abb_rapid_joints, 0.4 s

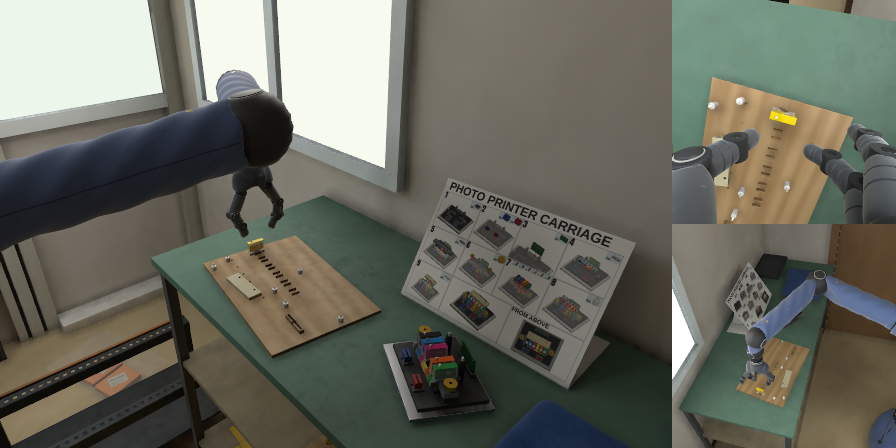R joints 31 101 -37 89 -84 8 156, 466 -908 104, 0 -2 -100, 31 -95 2, 83, tips 0 -42 177, 15 90 178, -15 37 178. Torso joints 627. Base. Camera -692 -567 736, 79 -39 -47, -45 -89 -1
MoveAbsJ [31.2,101.2,-37.3,89.4,-84.3,8.2,155.6], vmax, fine, tool0;
g_MoveTo 82.9;
Set_thumb [0.0,-42.1,176.5];
Set_index [15.2,90.1,178.3];
Set_middle [-15.2,36.6,178.0];
Set_torso [626.7];
Set_base [0.0,0.0,0.0];

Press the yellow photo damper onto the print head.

MoveAbsJ [21.2,100.5,-30.2,88.9,-80.9,8.4,156.6], vmax, fine, tool0;
g_MoveTo 83.3;
Set_thumb [0.0,-41.9,176.5];
Set_index [15.2,90.0,178.4];
Set_middle [-15.2,36.7,177.9];
